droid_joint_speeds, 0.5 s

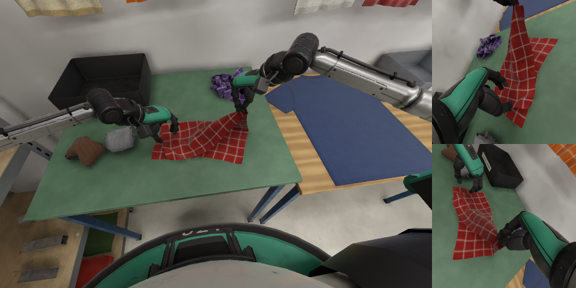R joints 55 60 -59 117 66 -61 13, 457 -146 1050, 0 0 -100, 77 64 0, 0, tips 15 41 125, 24 49 125, 6 53 126, -10 43 57, -21 41 52. L joints 66 54 -85 110 64 -44 11, 452 98 962, 0 0 -100, -66 75 0, 38, tips 15 -21 124, 24 -73 126, 7 -73 126, -9 -40 65, -21 -39 59. Torso joints 376. Base. Head -9 54. Camera 81 -11 1423, 56 -9 -83, -15 -99 0

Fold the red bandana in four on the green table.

[0.00, 0.00, 0.00, 0.00, 0.00, 0.00, 0.00, 1.00, 0.000, 0.000, 0.000, 0.000, 0.000, 0.000, 0.000, 0.000, 0.000, 0.000, 0.000, 0.000, 0.000, 0.000, 0.000, -0.22, -0.14, -0.10, -0.17, -0.41, 0.19, 0.28, 0.61, 0.000, 0.000, 0.000, 0.000, 0.000, 0.000, 0.000, 0.000, 0.000, 0.000, 0.000, 0.000, 0.000, 0.000, 0.000, 0.002, 0.000, 0.000, 0.000, 0.00, 0.00]
